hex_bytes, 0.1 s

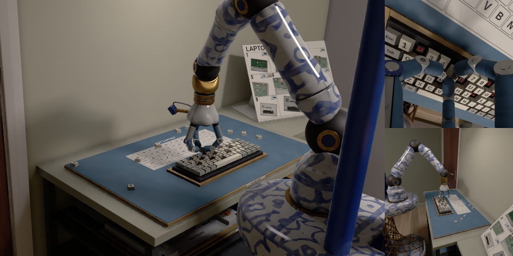R 57 580 1338, -1 100 0, 67 1 74, 17, tips 0 -17 132, 15 8 132, -15 8 132. Base. Camera 635, 2 36 93, 100 -6 0

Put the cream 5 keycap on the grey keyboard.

80180080E7F280581CE39800800800800800800800800800800800800
